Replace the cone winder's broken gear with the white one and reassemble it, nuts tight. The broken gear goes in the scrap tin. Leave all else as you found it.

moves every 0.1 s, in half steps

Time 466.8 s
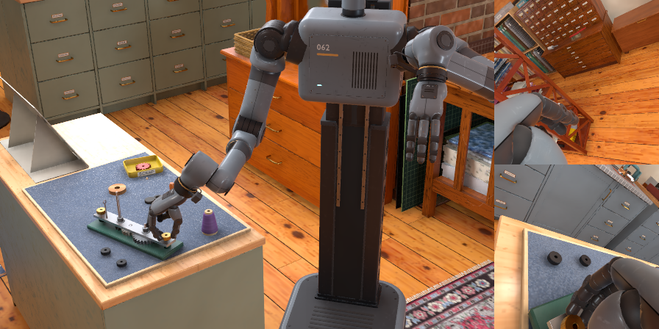C527 R435757651500600499400500505019t516529623i525565624m506564624r487542557e496719737 L587667592501600501529499596096t517513622i529394623m506393625r482393621e668664651

Rt501501500i500499500m500499500r500501500
R500500502500480500500t500499500i500501500m500501500r500499500
R500500502500436500500t500498500i500501500m500502500r500499500
R502502502500400500500t500498500i500502500m500502500e445478571
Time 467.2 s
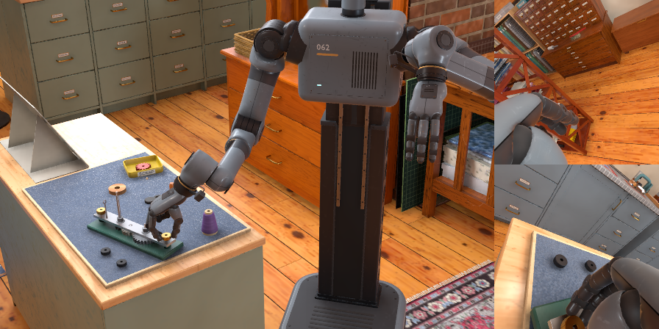C527 R435757651500600499401499484023t516526624i525566624m506566624r487542557e494719743 L587667592501600501529499596096t517513622i529394623m506393625r482393621e668664651

R502502506500386500500i500502500
R501502508500384500500i500501500m500501500
R500500504500386498500
R500500504498390498500r500500502
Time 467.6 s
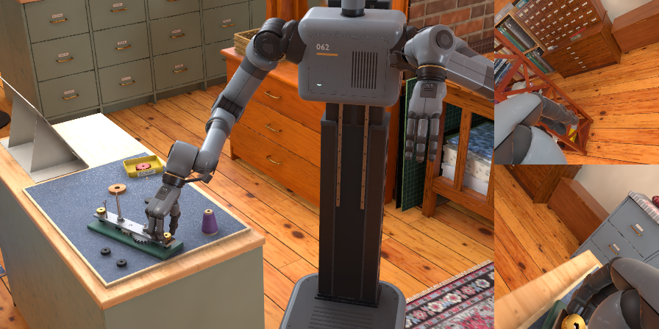C527 R436757651499600500448500415025t516526623i525567624m506567624r487542557e478708760 L587667592501600501529499596096t517513622i529394623m506393625r482393621e668664651

R498500504498396498500t501499500i500501500m500501500r500499505
R498500504500402498500r500499505
R496498504500404498500r500499506e429438439
R496496506498404498500m500501500r500500505
